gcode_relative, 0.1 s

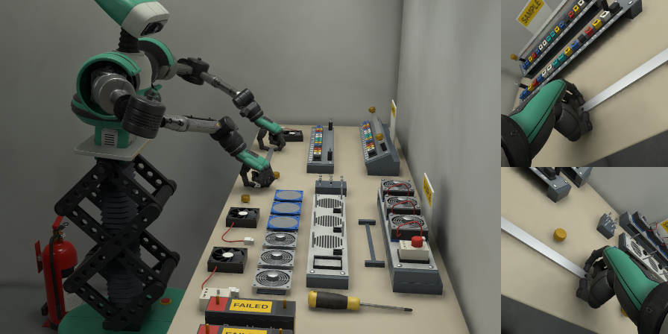R 474 -173 856, 1 1 -100, 100 -3 1, 5, tips 17 32 106, 20 60 108, 6 43 66, -10 39 59, -21 40 53. L 487 226 856, 1 1 -100, -100 4 -1, 5, tips 17 -32 107, 18 -61 108, 6 -44 65, -9 -40 58, -21 -40 52. Base. Camera 647 -1953 1509, -10 95 -31, 99 11 -1

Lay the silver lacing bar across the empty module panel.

T1 G91 G1 X0.0 Y-0.2 Z2.3 A0.0 B0.0 C0.0 S0.0
T1 M100 (middle) 0.0 0.0 -1.2
T1 M100 (ring) 0.5 0.8 -1.2
T1 M100 (little) -0.4 1.1 -1.7
T2 G91 G1 X0.0 Y0.1 Z2.6 A0.0 B0.0 C0.0 S0.0
T2 M100 (ring) -0.5 -0.8 -1.0
